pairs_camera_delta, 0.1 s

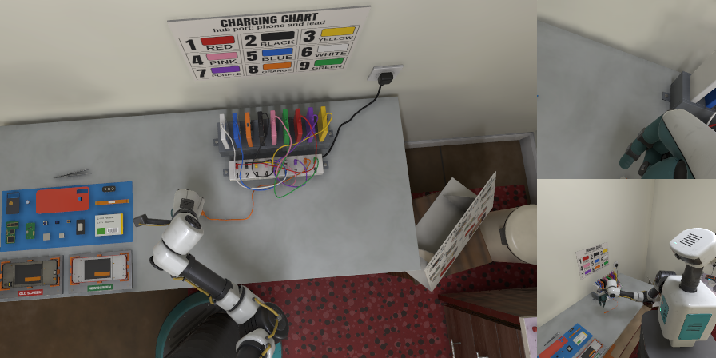R -248 90 1142, -27 34 90, 10 -92 38, 10, tips 15 29 124, 16 65 125, 6 43 74, -10 41 66, -21 39 60. Base. Camera 2091, -1 -17 -99

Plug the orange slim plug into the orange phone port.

position x=+5 y=+0 z=+3 rotation rx=+0.5 ry=+1.5 rz=+2.3 grip=+1 thumb thumb_x=+0 thumb_y=+0 thumb_z=+0 index index_x=+0 index_y=+0 index_z=+0 middle middle_x=-1 middle_y=+0 middle_z=+0 ring ring_x=+0 ring_y=+0 ring_z=+0 little little_x=+1 little_y=+0 little_z=+0 | base forward=+0 left=+0 turn_left=+0.0
